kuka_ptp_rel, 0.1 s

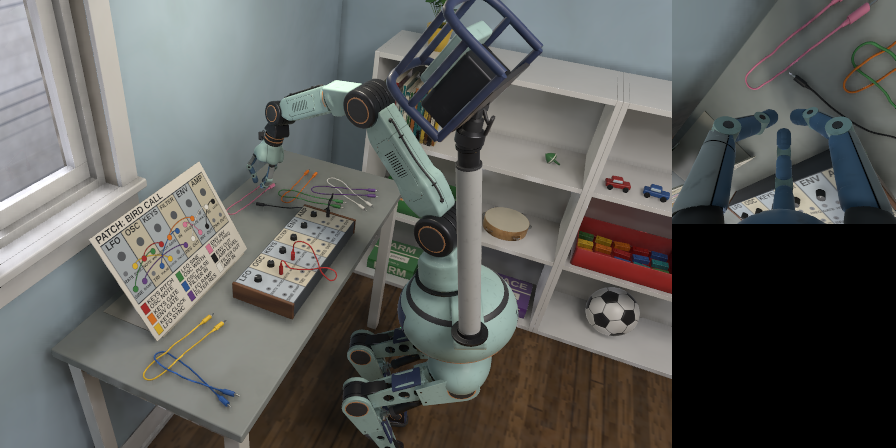R joints 33 27 83 19 50 136, 521 -292 861, 25 1 -97, -97 -3 -25, 17, tips 0 -17 146, 15 8 146, -14 8 147. Torso joints 122. Base. Camera 166 1193 1787, 6 -81 -58, -99 -12 7

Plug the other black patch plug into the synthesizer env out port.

PTP_REL {A1 -0.12, A2 0.91, A3 0.45, A4 0.45, A5 -1.59, A6 0.24}
GRIP(17.6)
